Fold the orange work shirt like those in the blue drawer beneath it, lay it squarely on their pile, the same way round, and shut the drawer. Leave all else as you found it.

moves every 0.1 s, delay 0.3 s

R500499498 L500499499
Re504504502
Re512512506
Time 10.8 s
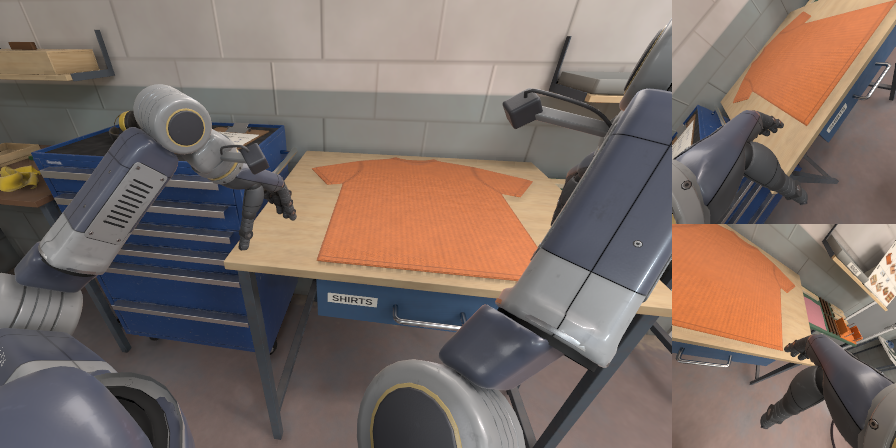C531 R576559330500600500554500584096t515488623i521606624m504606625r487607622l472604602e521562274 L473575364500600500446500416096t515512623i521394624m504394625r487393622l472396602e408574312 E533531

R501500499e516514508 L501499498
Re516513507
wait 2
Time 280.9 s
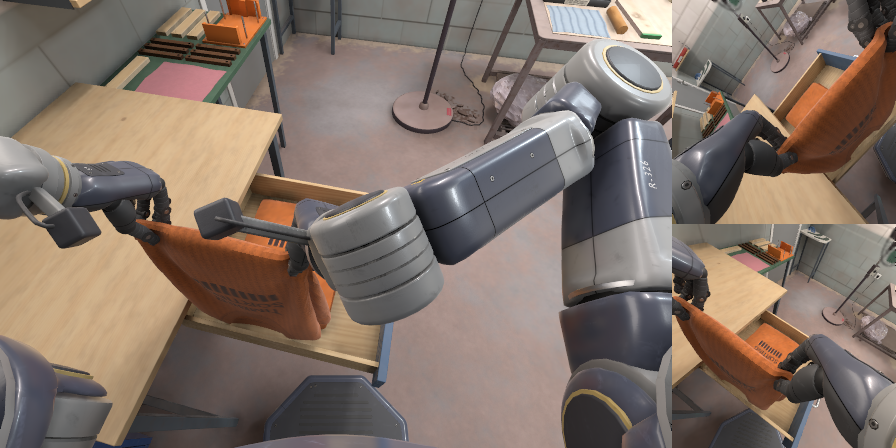C557 R489595293467594490502511599003t514536625i522553627m505554626r488546621l473549610e569551316 L438595305488599493453488412001t521462625i521445627m506449626r489456620l472451609e382587250 E500557

hold
hold
hold
hold
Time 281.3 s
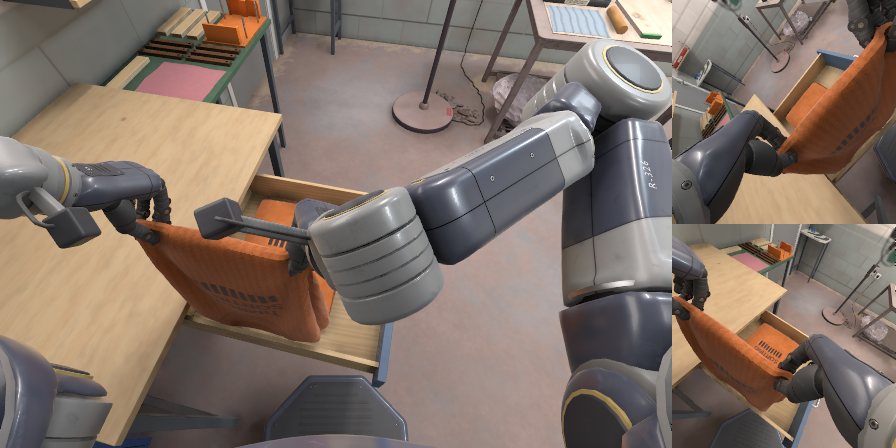C557 R489595293467594490502511599003t514536625i522553627m505554626r488546621l473549610e569551316 L438595305488599493453488412001t521462625i521445627m506449626r489456620l472451609e382587250 E500557

hold
hold
hold
hold
hold
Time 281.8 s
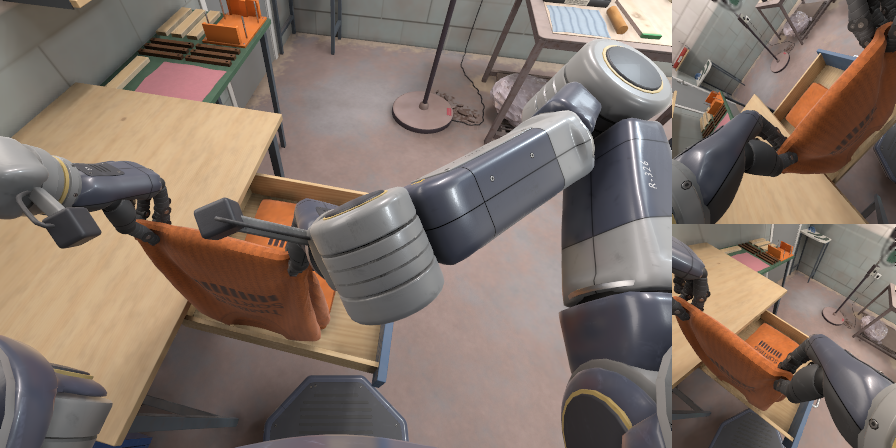C557 R489595293467594490502511599003t514536625i522553627m505554626r488546621l473549610e568551316 L438595305488599493453488412001t521462625i521445627m506449626r489456620l472451609e382587250 E500557

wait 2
R502504501 L502505501e500499498
R502510504499499500500 L503510504499500501500e498498497
R503513506 L503512505e498495497
R503512507499500500500 L503512506e499498497
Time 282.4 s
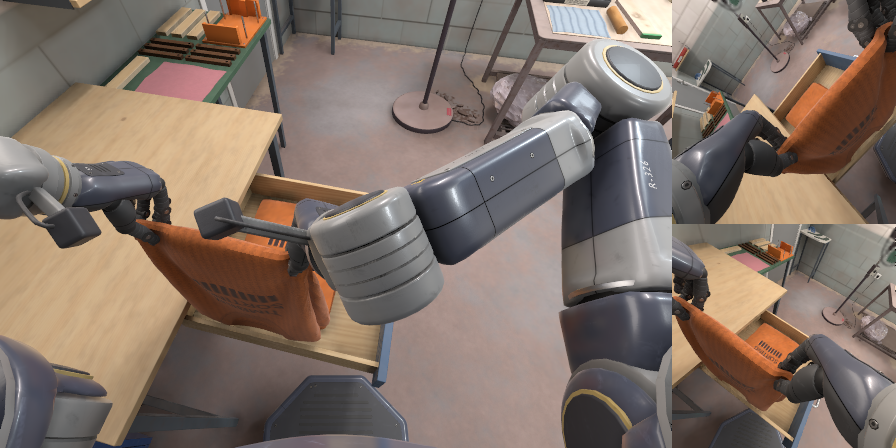C557 R489595293467594490502511599003t514536625i522553627m505554626r488546621l473549610e568551316 L438595305488599493453488412001t521462625i521445627m506449626r489456620l472451609e382587250 E500557

R503512507 L503512507
R503513507 L503512508499500500500
R504513509 L504512510500500501500
R504512511 L504512511
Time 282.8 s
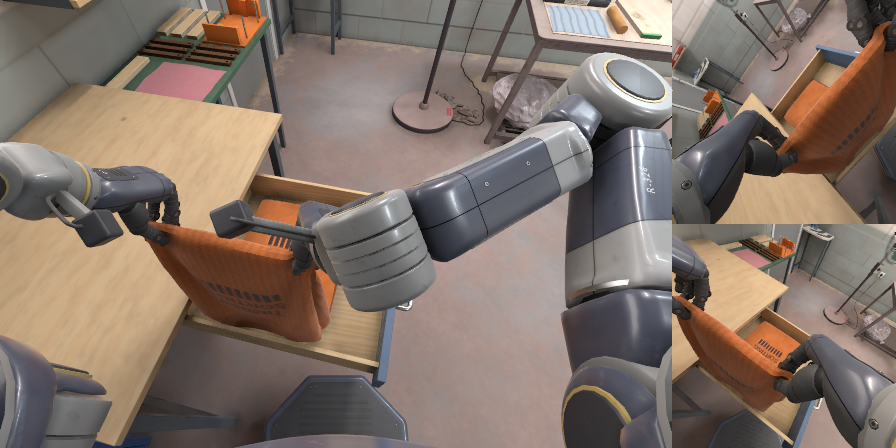C557 R490600296467594488501513599003t514536625i522553627m505554626r488546621l473549610e572554315 L439600308487599492454487412001t521462625i521445627m506449626r489456620l472451609e381586248 E500557

R505512512 L504512512
R505512512 L505512512
R504513513e512506495 L505513513
R504513514e512505495 L504513514501500501500
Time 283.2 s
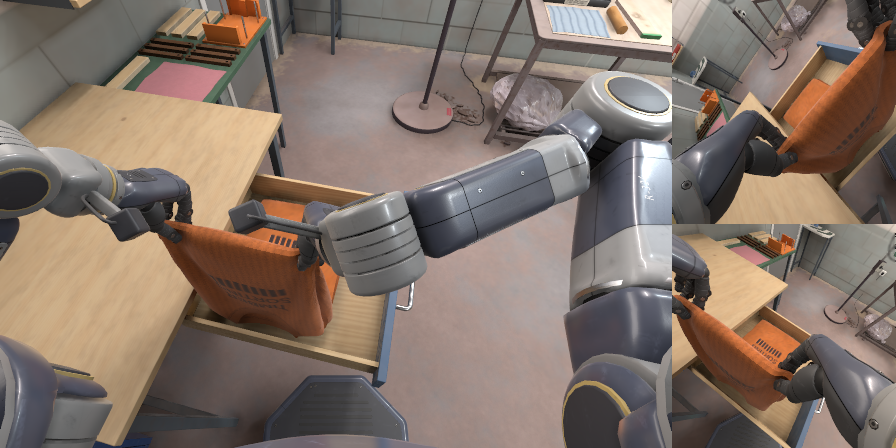C557 R491606301467594488501513599003t514536625i522553627m505554626r488546621l473549610e577558314 L440606312487599491454486413001t521462625i521445627m506449626r489456620l472451609e383589250 E500557

R505514514e513505495 L504514514e506510511
R505515514 L505514514501500502500e507512512
R505514515 L505514514
R505514515 L505514514501500501500
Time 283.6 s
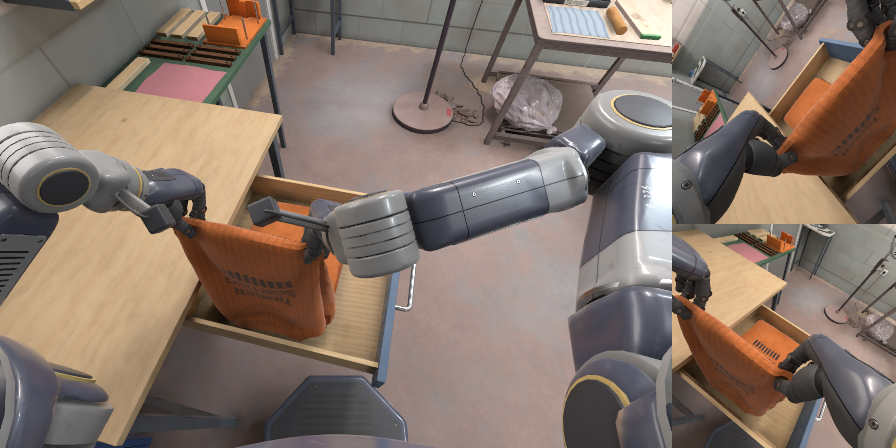C557 R492613307467594488501513599003t514536625i522553627m505554626r488546621l473549610e582562312 L441613319486599492454486412001t521462625i521445627m506449626r489456620l472451609e385592253 E500557

R505515514 L505515514501500501500
R505515515 L505515515501500502500
R505516515 L505515515
R505516515 L505516515501500501500
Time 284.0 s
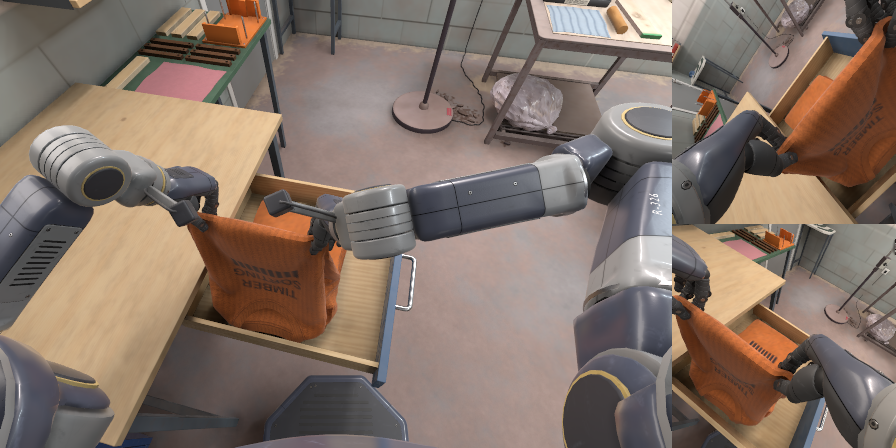C557 R494619314467594488501513599003t514536625i522553627m505554626r488546621l473549610e587564310 L443619326484598492454486412001t521462625i521445627m506449626r489456620l472451609e387596257 E500557

R504516515e505504497 L504516516501500502500
R504516516499500500500 L504516515501500502500
R505516516 L505516515
R505515514 L505515514500499501500
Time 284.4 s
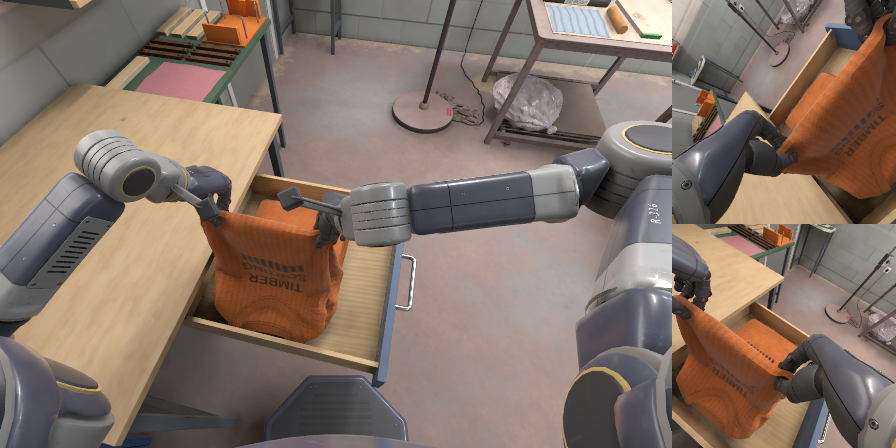C557 R496626321467594488501513599003t514536625i522553627m505554626r488546621l473549610e590568307 L445626333482598493454486412001t521462625i521445627m506449626r489456620l472451609e390598261 E500557

R503509508 L503509508
L501502502501500501500
L500499499
hold
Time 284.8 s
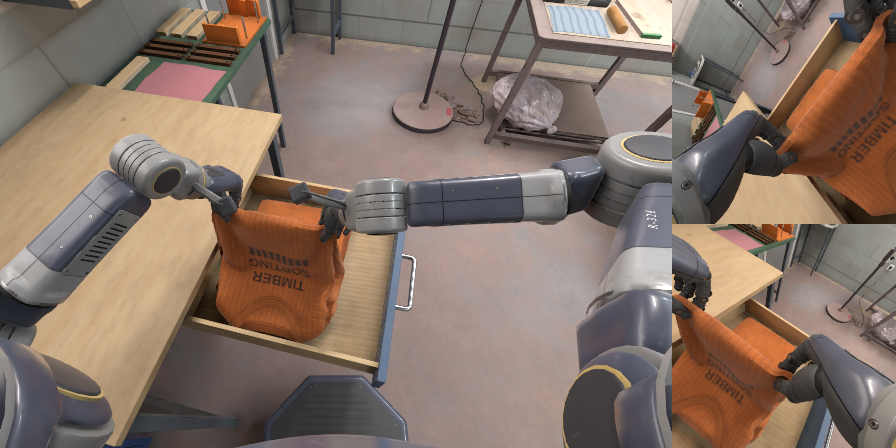C557 R498634328467594487501514599003t514536625i522553627m505554626r488546621l473549610e592571306 L447634340480598493455485412001t521462625i521445627m506449626r489456620l472451609e393600266 E500557

hold
hold
R501499500
R502499500
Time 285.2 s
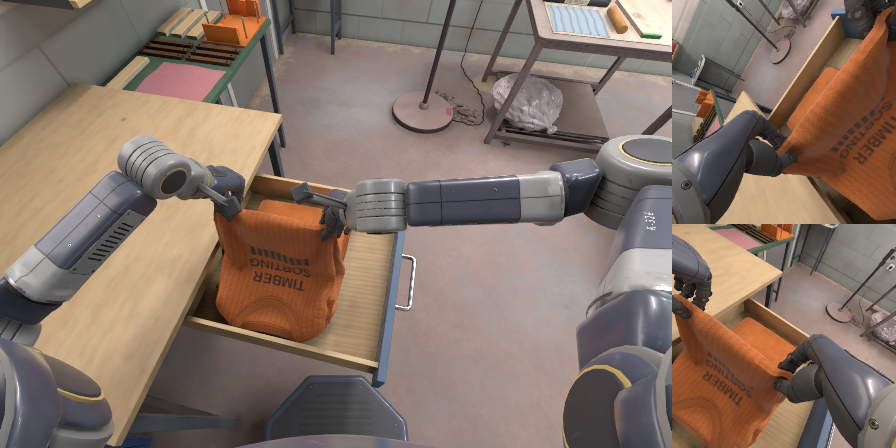C557 R498635329467594487501514599003t515536625i522553627m505554626r488546621l473549610e592571306 L447634341479598494455485412001t521462625i521445627m506449626r489456620l472451609e393600266 E500557

hold
hold
hold
hold
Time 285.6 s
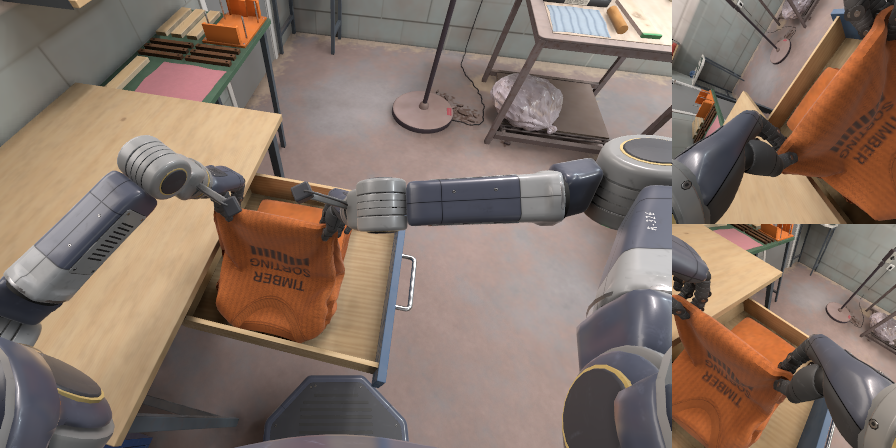C557 R498635329467594487501514599003t515536625i522553627m505554626r488546621l473549610e592571306 L447635341479598494455485412001t521462625i521445627m506449626r489456620l472451609e393600266 E500557

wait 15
R502503503 L502503503
R503507507 L503507507500500501500e502498509
R503509510499500501500 L504510509
R504510511e501500499 L504510510500500501500
R504511510 L504511511500500502500
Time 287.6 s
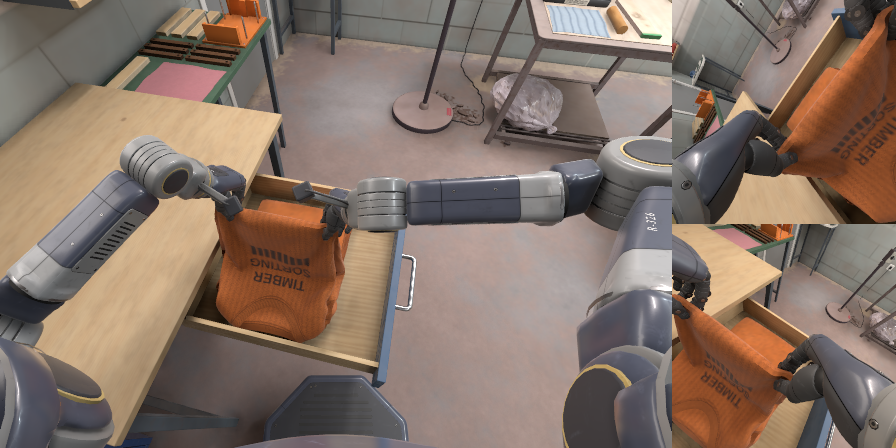C557 R498636330467594487501514599003t515536625i522553627m505554626r488546621l473549610e593571306 L447636342479598494455485412001t521462625i521445627m506449626r489456620l472451609e394600267 E500557

R504511511 L504512511
R505512512499500500500 L505512511500500501500
R505513513 L505512512501500502500
R504514513499499500500 L505513513501500502500
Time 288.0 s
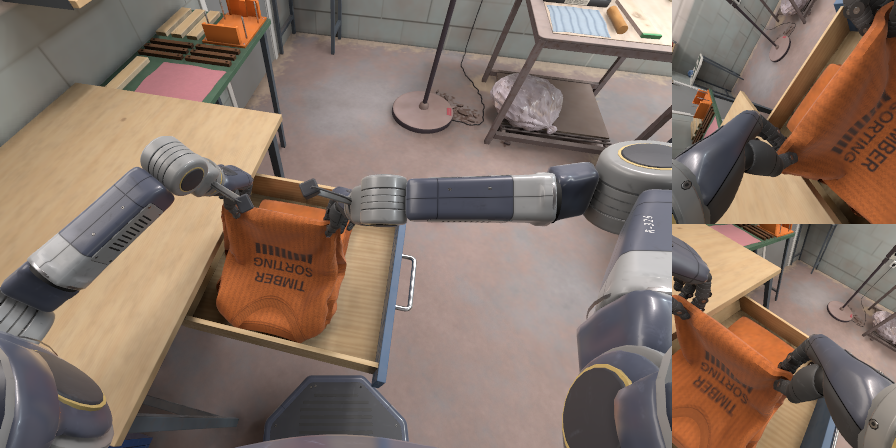C557 R500641335467593486501515599003t515536625i522553627m505554626r488546621l473549610e593572305 L449641347477597494455484412001t521462625i521445627m506449626r489456620l472451609e395600271 E500557

R504514513 L505515514500500502500
R504514514 L504515514500499502500
R504515514499500500500e495504502 L504514514
R504515514498500500500e494502503 L504515514500500502500
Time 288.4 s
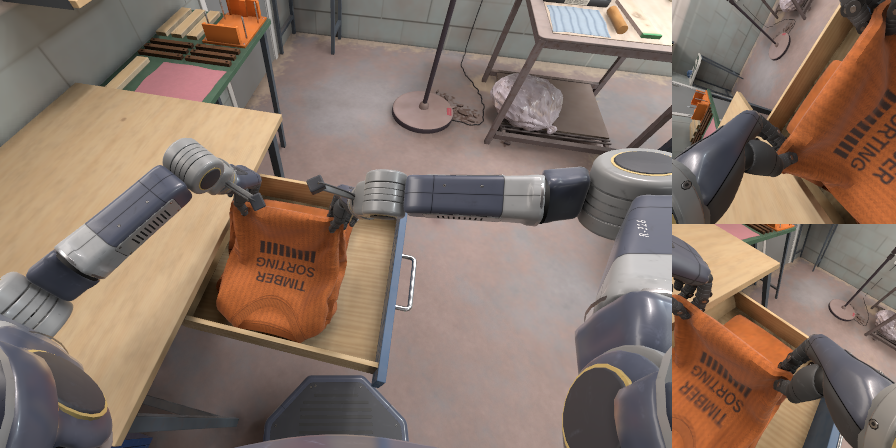C557 R501647342467593485500516599003t515536625i522553627m505554626r488546621l473549610e593575305 L450647353475597494456483412001t521462625i521445627m506449626r489456620l472451609e399601275 E500557

R504515515e493503503 L504515515499500502500
R504516515499499500500 L504515515499500502500
R504516514498499500500 L504515514499499502500
R505515514498500501500 L504515514
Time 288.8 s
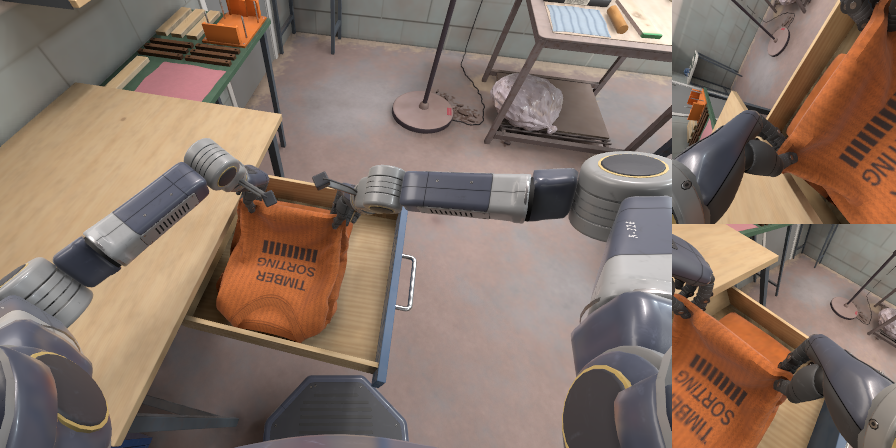C557 R503654348467593483500518598003t515536625i522553627m505554626r488546621l473549610e591577305 L452654360472596493457481412001t521462625i521445627m506449626r489456620l472451609e403601280 E500557

R504515514499500501500 L504515514500500501500
R504515514499500500500 L504515513499500502500
R504515514498500500500 L504515513e514495516
R504514513498499500500 L504514514500499501500
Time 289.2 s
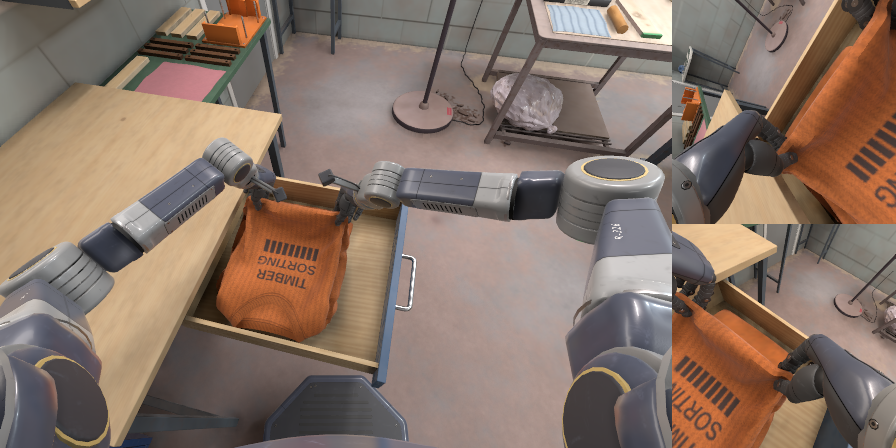C557 R505661355467592480499521598003t515536625i522553627m505554626r488546621l473549610e588579306 L454661367470595491458479412001t521462625i521445627m506449626r489456620l472451609e409601286 E500557

R503513512e489505503 L504514513499499501500
R503513512499500500500e488506503 L503513511499500501500
R503512511499500500500e488508502 L503512511
R503511510e489509501 L503511511500500500500
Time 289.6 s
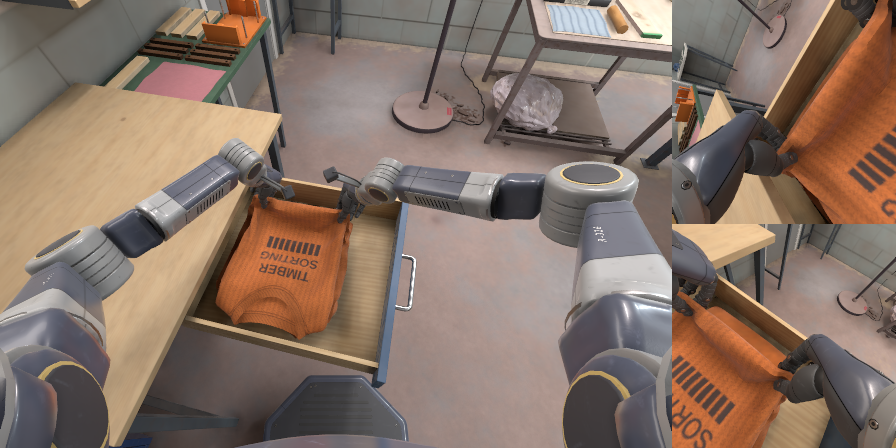C557 R506668361467591477497524597003t515536625i522553627m505554626r488546621l473549610e584582306 L455668373468594489459476412001t521462625i521445627m506449626r489456620l472451609e415600292 E500557

R503511509499500500500e489509500 L503511509499500501500
R503510509 L503510508
R503508508 L502508508
R501505503500500500500 L501504504500499500500
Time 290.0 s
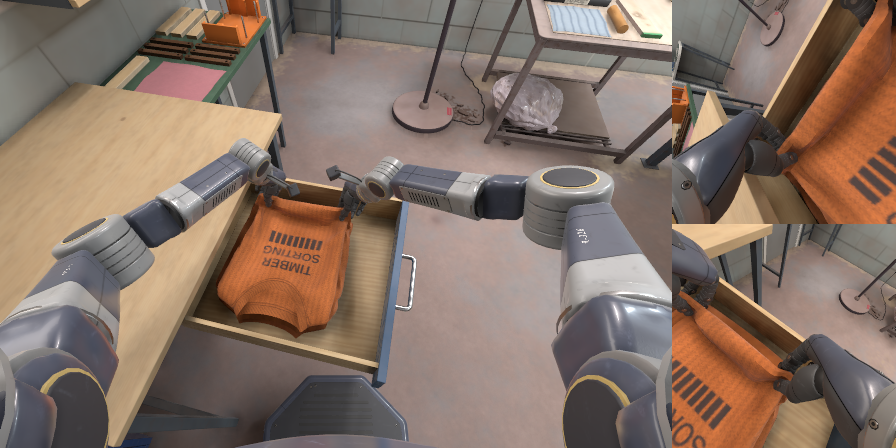C557 R507674367467591475497525597003t515536625i522553627m505553626r488546621l473549610e580585307 L456674378467594488460474412001t521462625i521445627m506449626r489456620l472451609e421599297 E500557

R500501500
hold
hold
hold
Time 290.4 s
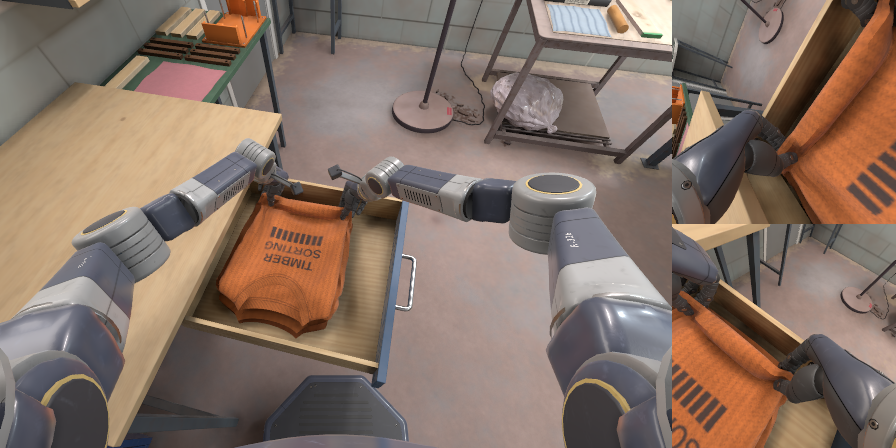C557 R508677369467591474497526597003t515536625i522553627m505553626r488546621l473549610e576588307 L457677381467593487460473412001t521462625i521445627m506449626r489456620l472451609e427599300 E500557

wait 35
Rt504533485i497481492m499492495r500501499l499503500 Lt498468484i499520491m498507495r499497500l499497500
Rt502513494i498496497m499502498r500506499l498511501 Lt495488494i500502498m498496498r499489501l499491501
Rt501494499i499511500m499511499r499518502l499518500 Lt494508499i501492499m498490499r499478503l499484501
Rt500489500i499514500r500521502 Lt495513500i503489499m500488500r500484501l500484500
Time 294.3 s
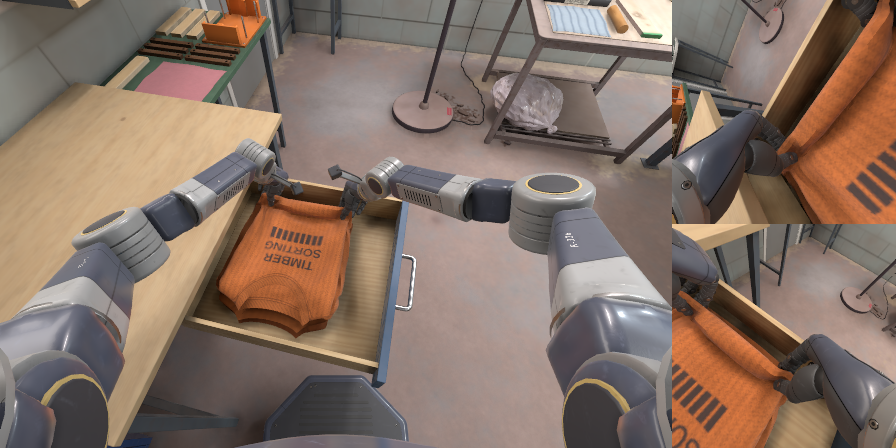C557 R508677370467591475497526597003t515536625i522553627m505554626r488546621l473549610e576588307 L457677381467593487460473412001t521462625i521445627m506448626r489456620l472451609e427599300 E500557

Rt500487501i500516499m500511500r500515500l501508499 Lt495515500i502489498m500486500
Ri500508498m500513500r500510499l501506499 Lm500491500r500494499l501493499
Rt500498500i500501499m500512500r500507499 Lt499503500i500498500
Rm500510501r500506500 L502500502m500495501r500496500
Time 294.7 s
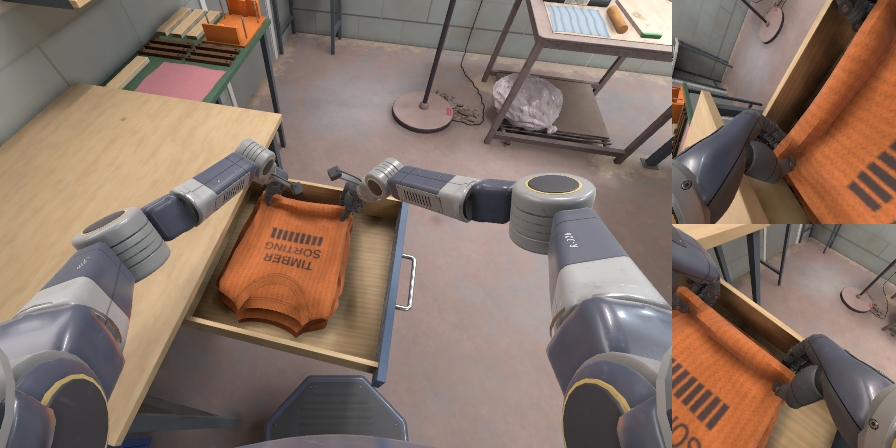C557 R508677369467591475497526597019t515529624i521565627m504561625r487563622l472566610e576588308 L457677381467593487460474412019t516470624i521435626m504437625r488437622l471434610e427599300 E500557

Rm500509501 Lt501498501i500499501
Lt501494500i500501500m500499501r500504500l500505500
Rm500508501 Lt501490498i500503499m500502500r500505500
R502497506t500498500i500502500m500510501r501506500l500502500 Lr500505500l500505500
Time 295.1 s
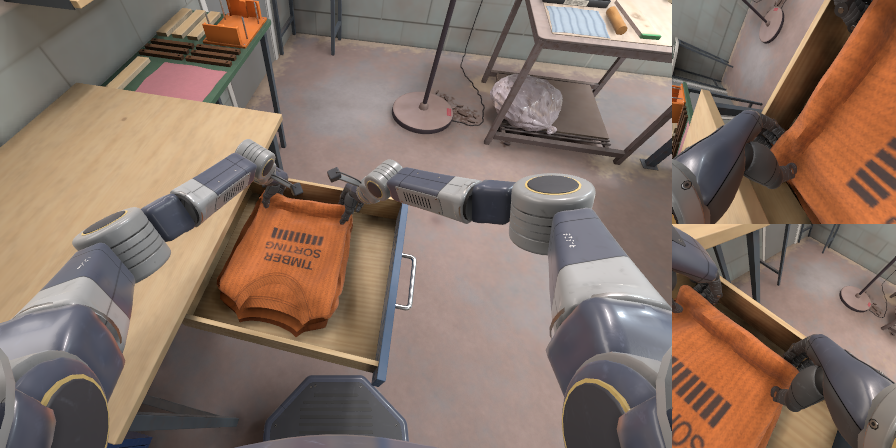C557 R508677369467591475498526597029t515525624i521569625m504568624r487569621l473571609e576588308 L457677382467593487461474412029t514476624i521431625m504434625r488432621l472429609e427599301 E500557

R503492507m500511501 L502494502t500497499m500499500r500501500l500501500
R504485509m500511501r501506500 L503487503t500503500i500499500m500497500r500498500l500498500
R505476510t500498500i500502500m500512501r500507500l500502500 L503480503t499510502i500495501m500492501r500492500l500492500
R507469510i500501500m500512501 L504475502t500507502i500499501m500494501r500495500l500495500
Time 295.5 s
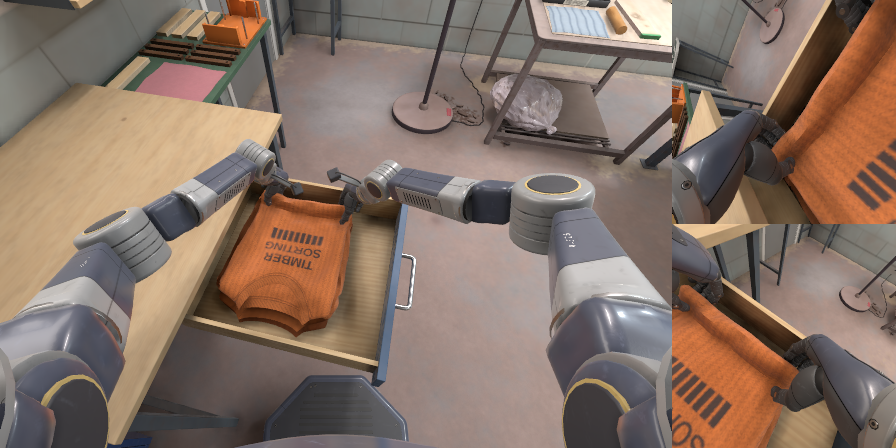C557 R508677369467591475498526597030t515524624i521570625m504569625r488570621l473572609e576588308 L457677382467593487461474412017t516467623i521433625m504437625r488437621l472435609e427599301 E500557

R508466509t500498500i500502500m500514501r499510501l500503500e511479504 L503474498t500509501i500495500m500493500r500493500l500493500
R505471499502499499500t500498500i500502500m500507500r499505501 L503473497501501499500t500502500i500501500m500499500r500499500l500499500
R502472494505500497500t500498500m500497500r500499500 L501472495503501495500t500505500i500496500m500496500r500496500l500496500
R502472491508502494500t500498500i500502500m500493500l500501500 L499472493505501491500t500501500i500499500m500499500r500499500l500499500e478500488
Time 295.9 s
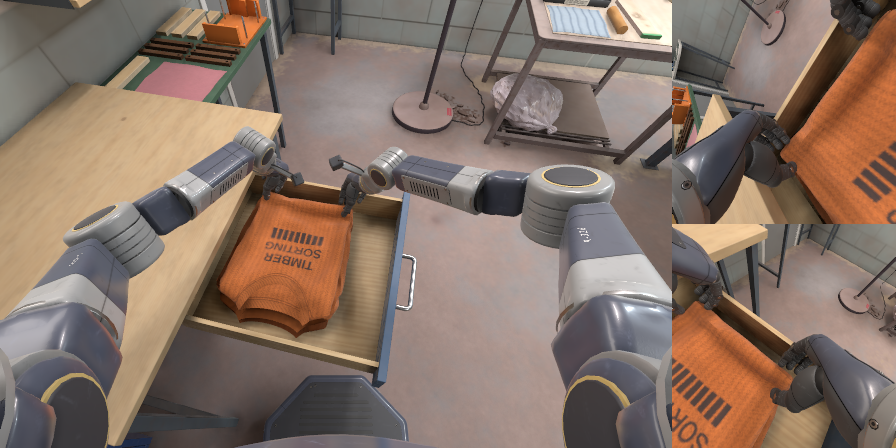C557 R509668370467591475498526597038t515522624i521572625m504579626r488576621l473574609e580585308 L458668382467593487460474412029t515475625i521430626m504431625r488430621l472428609e425597301 E500557

R501473490510503494500m500493500r500497500 L498473491506502489500t500503500i500496500m500497500r500497500l500497500e477502485
R500475490510503494500t500498500l500501500 L498475492506502490500t500501500i500499500m500499500r500499500l501499500e480504484
R500478492508502495500 L498478493506502491500t500502500i500498500m500498500r500498500l501498500e484505485
R502481493507502496500 L498482493505501492500t500502500l500498500
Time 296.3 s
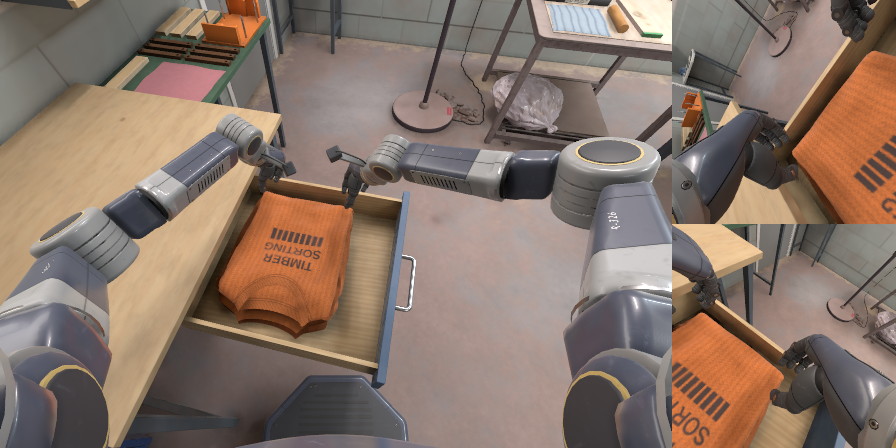C557 R510656368472595484501517599041t515520624i521574625m504577626r488577621l473576609e585574308 L459656380475597493457483412036t515479625i521428625m504427625r488427621l472425609e417596297 E500557

R502488495505501497500 L499488495503501495500
R500495497 Lr500499500
R500499498500500500500 L500499499500500499500
R500500499
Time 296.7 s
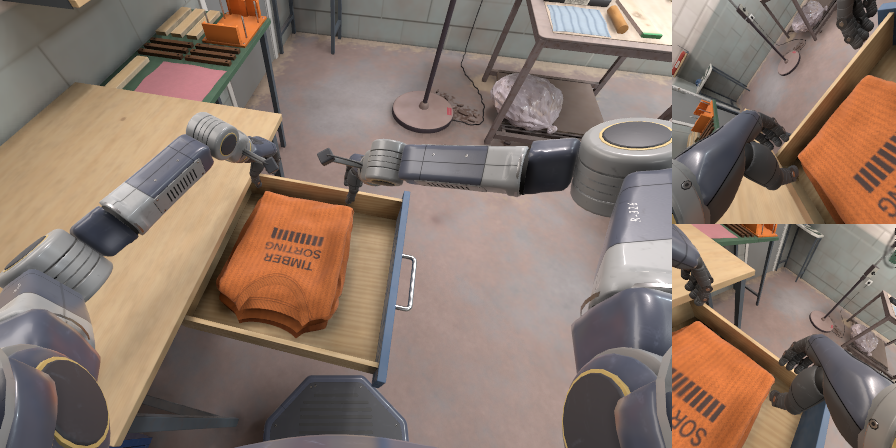C557 R511647366479598497505504600041t514519624i521575626m504575626r488576622l473577609e588568309 L458648378488599502453496412040t515481625i521425625m504425625r487425621l473423609e409598289 E500557

L500499499
hold
hold
R500500497
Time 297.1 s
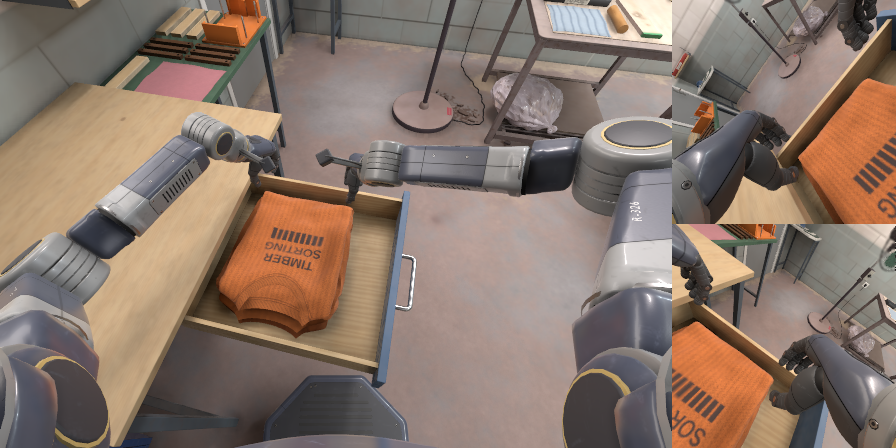C557 R511647366479598498505503600041t514518624i521575626m504575626r488575622l473577609e588567309 L458647378490599502453497412041t515481624i521425625m504425625r487424621l472422609e408598288 E500557

hold
hold
R505495491502496500500t501501500i500499500m500499500r500499500e508493497 L497497494501499500500
R510490482504493499500r500498500l500498500 L494493490501498499500
R514487478504491499500t501506499i500497499m500498499 L493491487502498499500
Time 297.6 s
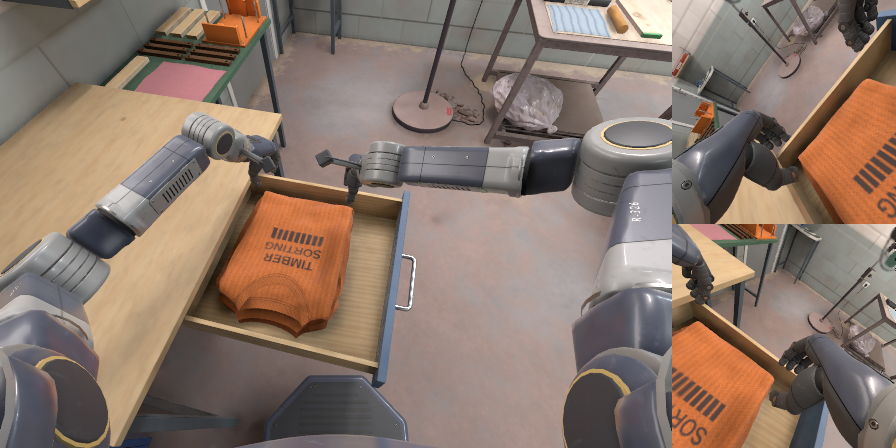C557 R511647365479598498505503600041t514518624i521575626m504575626r488575622l473577609e588568309 L458647378490599502453497412041t515481624i521425625m504425625r487424621l472422609e408598288 E500557

R515487476504490499500t500503500i500497500m500497500r500497500l500497500 L492491485502498499500
R516488474505489498500t500509498i500495499m500497499 L491491485502497498500
R516490472505488498500t500501500i500498500m500497500r500497500l500497500e525490482 L490490485502497498500
R516491471506487499500t500505500i500498500e526490479 L490490484502497498500
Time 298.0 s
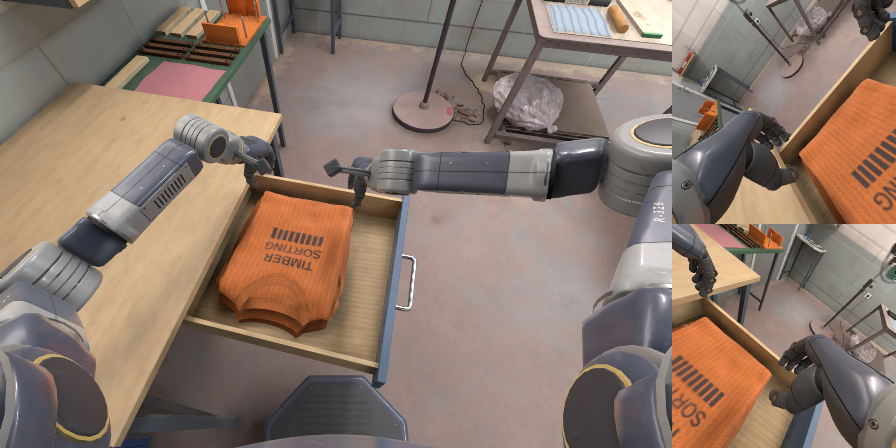C557 R515644359480598500496499600038t515520624i521573625m504574625r488574622l473576609e594564305 L456645374490599504455499411041t515481624i521425625m504425625r487424621l472422609e405600284 E500557

R517492469506487499500t501512498i500494499m500496499r500497500l500497500e526492476 L489490483503497498500
R518494467506487498500t500500501i500499500m500499500e526495473 L489490481503497498500
R519496465506486498500t500508498i500495499m500496499r500496500l500496500e526496469 L489490481502496498500
R520499463506486500500t499496502i500500501m500498501e528500461 L488491481502496498500
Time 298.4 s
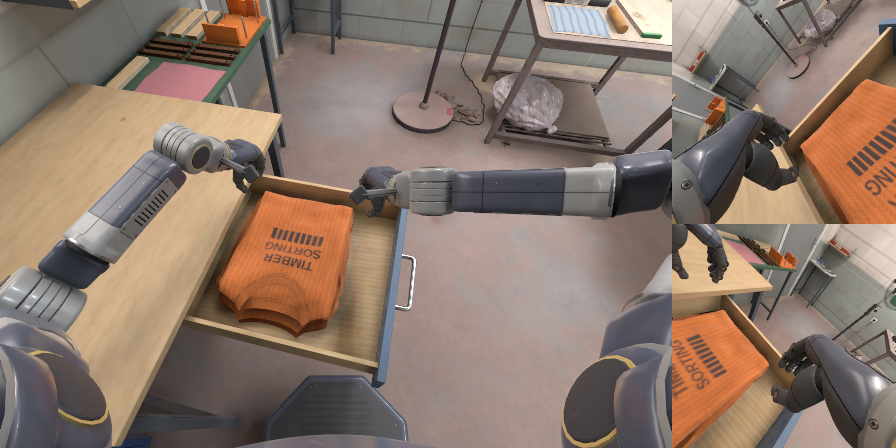C557 R522639348482598505478491597030t515525624i521570625m504570625r488571622l473573609e606560297 L452641368493600507459504409041t515481624i521425625m504425625r487424621l472422609e401603276 E500557

R521501462507486501500t500504499i500499500m500499500r500496500l500496500e529505453 L488491481503497498500e494505477
R523503459507486502500t501514496i500494499m500497499r500497500l500497500 L488490480503497498500
R523506456507487503500t500502500i500497500m500496500r500495500l500496500 L488490479503496498500
R523509455507487504500t499497502i500498501l500496500 L487492478503496498500
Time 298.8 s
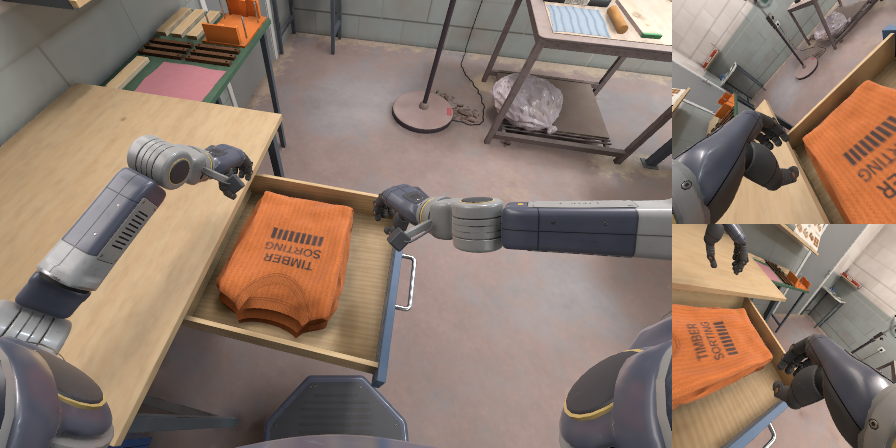C557 R530637333482598511458482589018t515533623i521565624m504566625r488567622l473569609e619559282 L447636361496599511464509407041t515481624i521425625m504425625r487424621l472422609e398606266 E500557

R522509458507487503500t499493503i500499501m500497501 L488493480502497498500
R513506474504492502500t500501500i500499500m500499500 L492495488501498499500
R504503492t502514496i500493498m500497499
Rt501503499i500499500m500499500
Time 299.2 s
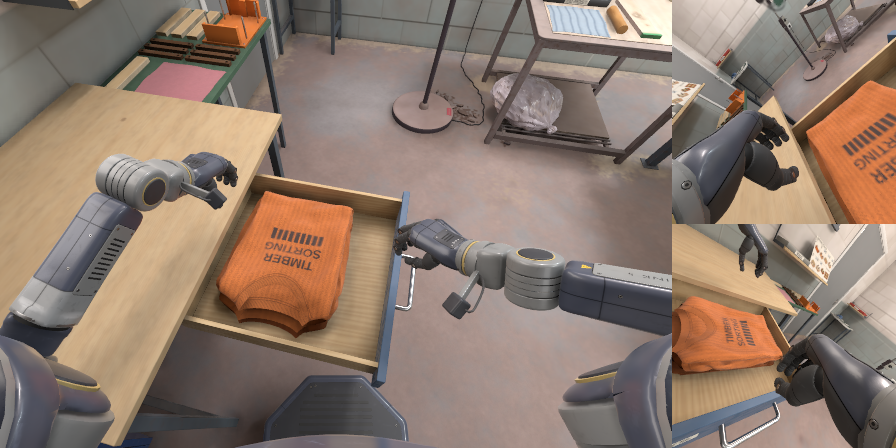C557 R540640315475595518442470576012t515536623i521562625m504563625r488562622l473564609e629565252 L441633352498599516470515406041t515481624i521425625m504425625r487424621l472422609e397610254 E500557

Rt501507498i500496499m500498499
Rt499491502i500503501m500500501
Ri500502501
R501499498
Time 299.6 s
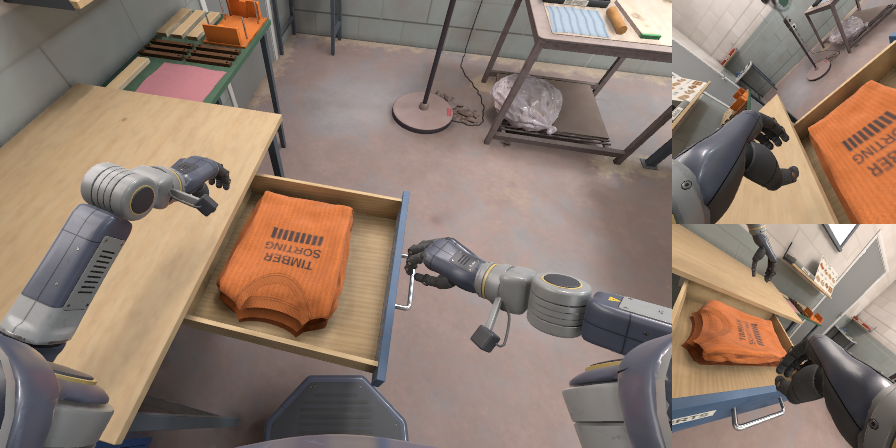C557 R543642309472594520437466570002t516542622i521558624m504560625r488561622l473563609e630566241 L439632350499599517472516405041t515482624i521425625m504425625r487424621l472422609e397611251 E500557

L499499498
hold
hold
R500499499
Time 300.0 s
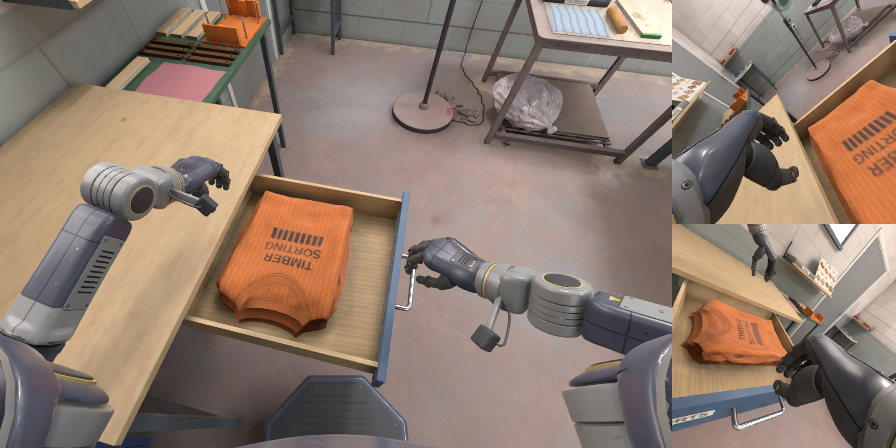C557 R543642309472594520437466570011t515534624i521560625m504561625r488561622l473563609e630566241 L439632349499599517472516405041t515482624i521425625m504425625r487424621l472422609e397611251 E500557

hold
R504503490502497500500t500502500i500498500m500499500r500498500l500498500 L497498494501499499500
R511509475505491502500t501513496i499492497m500496498 L492495485502498498500
R515515467507488504500t500504501i500496500m500496500r500496500l500496500 L489493479503497498500
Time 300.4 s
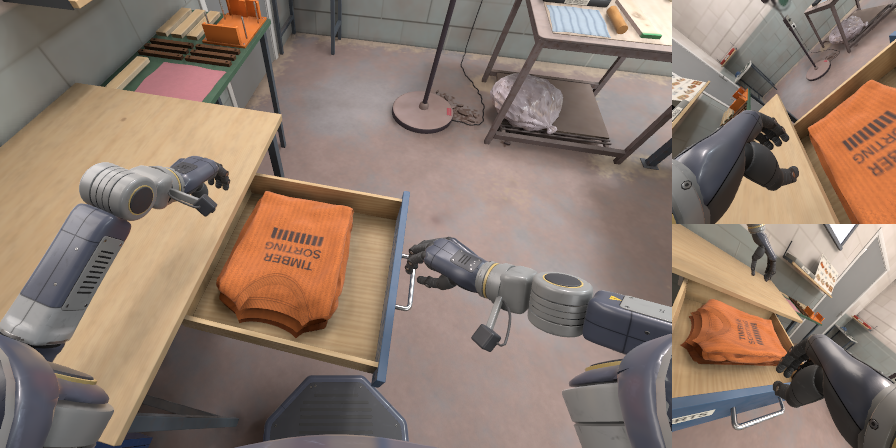C557 R543642309472594520437467570012t515533624i521560625m504561625r488561622l473563609e630566241 L439632349499599517472516405041t515482624i521425625m504425625r487424621l472422609e397610251 E500557

R514520468507487505500t500503499i500498499m500499499 L488492477503497498500e503504472
R510527473507487505500t501508497i500495499m500497499r500494500l500494500 L488493479503498498500e503502472
R509535478506488506500t500501501i500497501m500496501r500495500l500496500 L488495481503498498500e506503472
R507540483505489507500t499498502i500499501m500497501r500495500l500496500 L488496482502497499500e508503473
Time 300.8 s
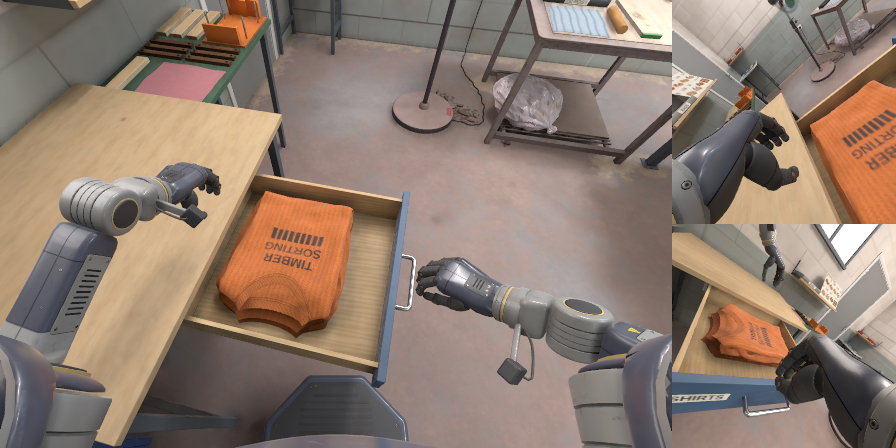C557 R548646299466591523430459559001t515540623i521555625m504557625r488558622l473560609e628568227 L435629343501598520475520405041t515482624i521425625m504425625r487424621l472422609e399613243 E500557

R505541486505489506500t499498502i500496501m500497501l500497500 L489496481502497499500e508501474
R502535489504490505500t500502501i500497500 L490495483502498498500e498492475
R498526492503493504500t501510497i500494498m500497499 L492496486502498499500e481475478
R496520496501496503500t503523490i499487494m500493497 L493497489502499500500e462450481
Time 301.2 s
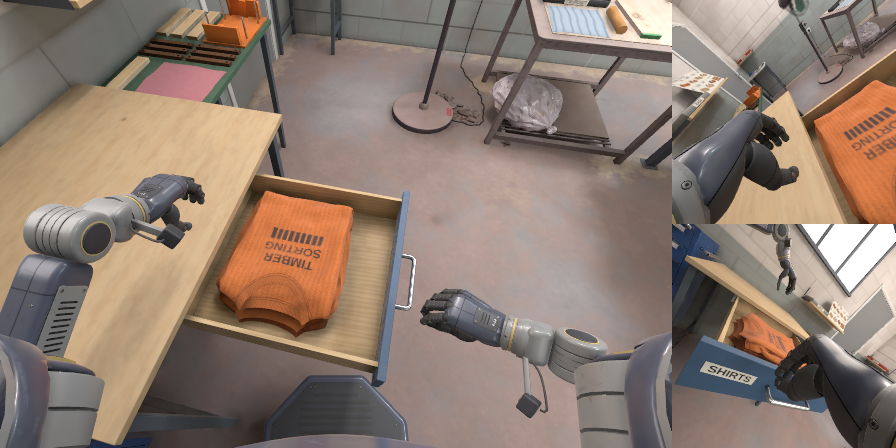C557 R551662290453585524426447541000t515540624i521553625m504554625r488552622l473555609e623581218 L430627335502597525480524405041t515482624i521425625m504425625r487424621l472422609e401614231 E500557

R495520497501496502500t503524489i499486494m500493497 L493498489501499499500e453428485
R492524498501495503500t502513494i499490496m500496498 L492498487501498498500e460421488
R490527499501494504500t501503499i498496499m500499500 L492498485502498498500e473424491
R489526501501495503500t500499500i498498499m501500500 L492498485502498498500e484433494
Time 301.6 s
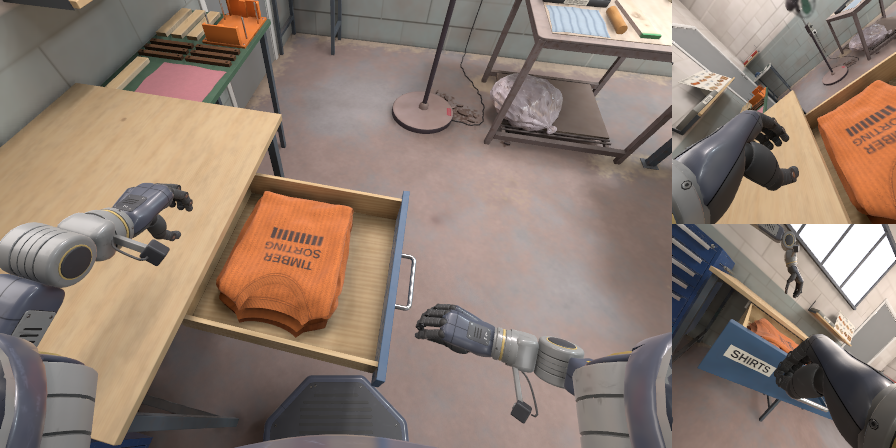C557 R550673287446581523426441531000t514545623i522551625m504551625r488551622l473553609e619592222 L427625330502596528482528406041t515482624i521425625m504425625r487424621l472422609e394602221 E500557

R489522502501496503500m501500500 L494497487e491446497
R493513500501497502500m500499500 L497498492e497472500
L499500498501500500500e499491502
Le499498500
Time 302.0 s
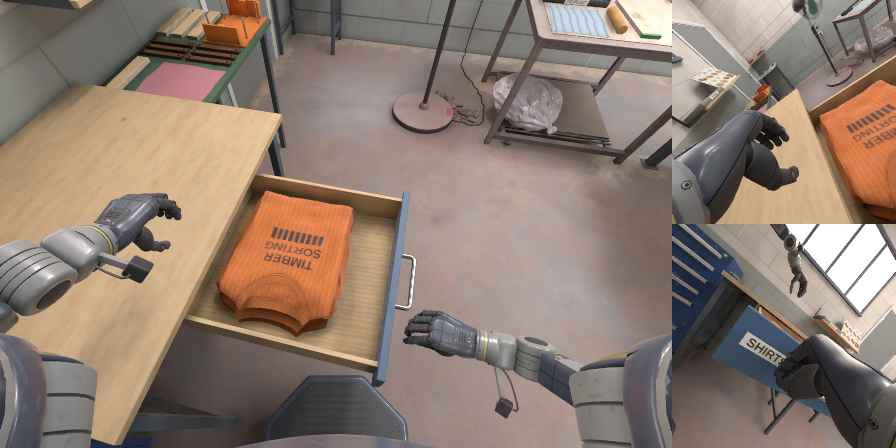C557 R545685287440577520427436524000t514543624i522551626m504551625r488551622l473553609e614603229 L423625324504595530486530406041t515482624i521425625m504425625r487424621l472422609e381570216 E500557

L500499499
R499500500
R493500502
R487499503
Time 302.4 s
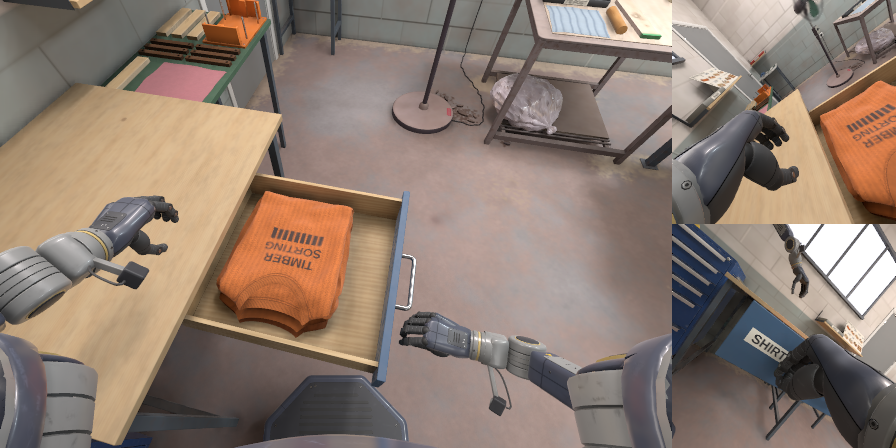C557 R544687287438576519427435523000t514542624i522551625m504550625r488551622l473553609e612606231 L423625323505595531486531406041t515482624i521425625m504425625r487424621l472422609e380562217 E500557

R486499502
R487500502
R488500502e496505499
R488499502
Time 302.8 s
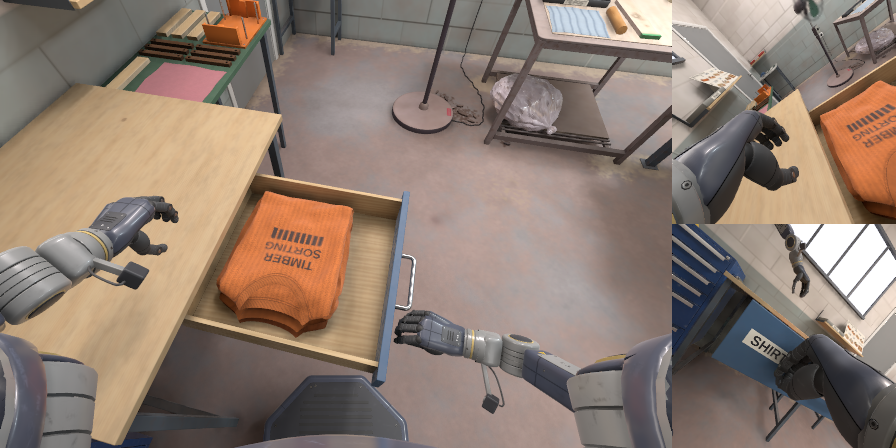C557 R540687288438576519427435523000t514542624i522551625m504550625r488551622l473553609e612607232 L423625323504595531486531406041t515482624i521425625m504425625r487424621l472422609e380562216 E500557

R484499503m500503501
R479500504
R473500505t500504498
R469500506
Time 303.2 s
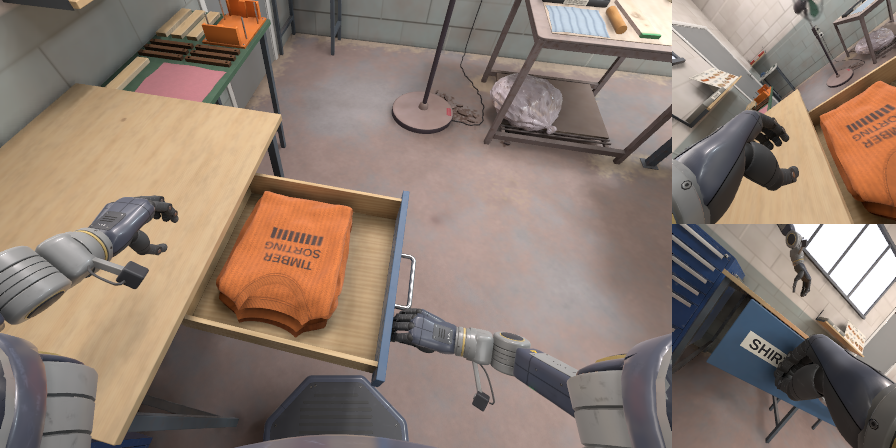C557 R536687289439577519427436523000t515540624i522550625m504544623r488551622l473553609e610608232 L423624323504595531486531406041t515482624i521425625m504425625r487424621l472422609e379562217 E500557

R466500507t501504498
R464500507
R464500507m499507503
R464500507
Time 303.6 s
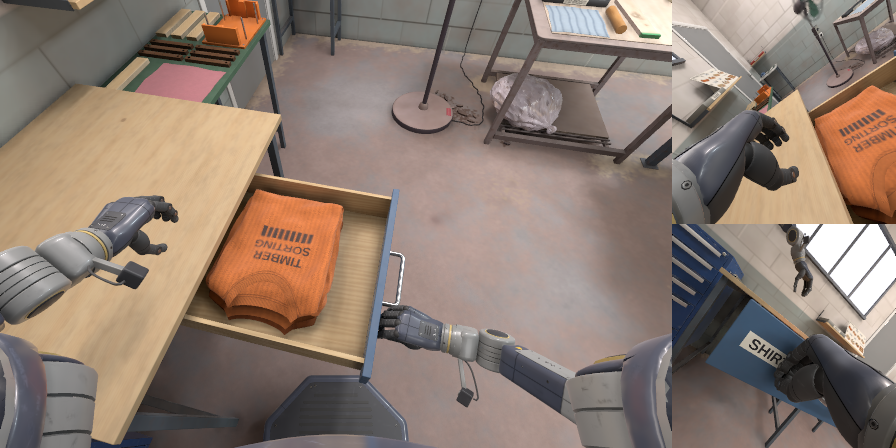C557 R528687291438576520427435523000t515539624i522549625m505544622r488551622l473553609e608610234 L423624323504595531486531406041t515482624i521425625m504425625r487424621l472422609e379562217 E500557

R464500507
R464500507
R464500507e484513509
R464500507e483513509
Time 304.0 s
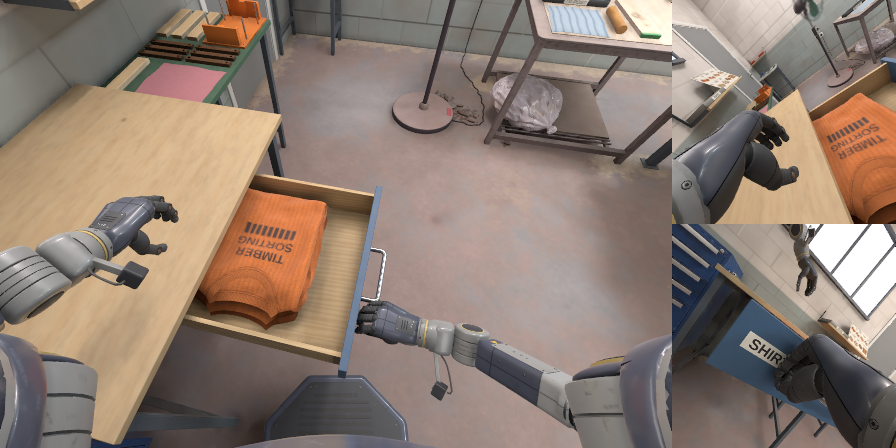C557 R516687294438576520427435523000t515539624i522549625m504544622r488551622l473553609e604615237 L423624323504595531486531406041t515482624i521425625m504425625r487424621l472422609e379562217 E500557

R465500507e483512511
R465500507e483511511
R465500507
R465500507m499508503
